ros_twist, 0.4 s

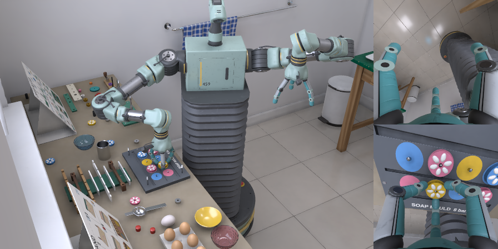R 367 -254 31, 0 0 -100, -100 -9 0, 40, tips 0 -27 146, 24 14 146, -25 14 146. L 359 289 354, 0 0 -100, 34 -94 0, 142, tips 0 82 147, 71 -41 147, -71 -41 147. Base. Camera 1778 -188 1200, -83 3 -56, 4 100 -1

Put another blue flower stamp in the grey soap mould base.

right_twist: {linear: {x: 0.021, y: -0.067, z: 0.103}, angular: {x: 0.00, y: 0.00, z: -0.16}}
right_gripper: {position: 0.049}
right_thumb: {thumb_x: 0.000, thumb_y: -0.013, thumb_z: 0.000}
right_index: {index_x: 0.008, index_y: 0.004, index_z: 0.000}
right_middle: {middle_x: -0.004, middle_y: 0.003, middle_z: 0.000}
left_twist: {linear: {x: 0.000, y: 0.001, z: 0.000}, angular: {x: 0.00, y: 0.00, z: 0.00}}
left_gripper: {position: 0.142}
left_thumb: {thumb_x: 0.000, thumb_y: 0.000, thumb_z: 0.000}
left_index: {index_x: 0.000, index_y: 0.000, index_z: 0.000}
left_middle: {middle_x: 0.000, middle_y: 0.000, middle_z: 0.000}
cmd_vel: {linear: {x: 0.000, y: 0.000}, angular: {z: 0.000}}
